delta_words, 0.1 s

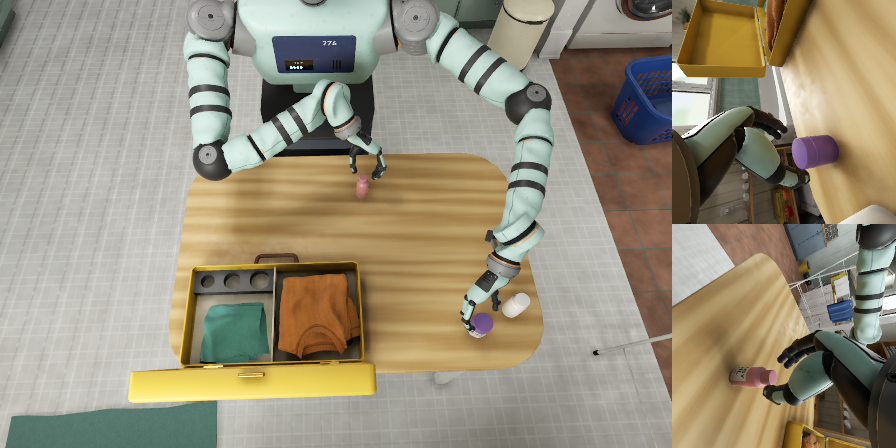R 75 887 601, -8 93 -37, 97 0 -23, 36, tips 13 15 104, 18 63 105, 3 65 105. L 317 906 248, 27 85 -45, 86 0 52, 59, tips 12 -4 104, 18 -76 106, 3 -76 105. Base. Camera 981, 0 89 46, 100 -1 0

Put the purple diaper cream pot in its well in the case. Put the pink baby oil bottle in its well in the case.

R left 1 down 11 near 4 close 9t500509499i500493499m500497499 L right 3 down 13 near 3 tipaway 0 close 5t500494500i500503500m500503500 B500500500
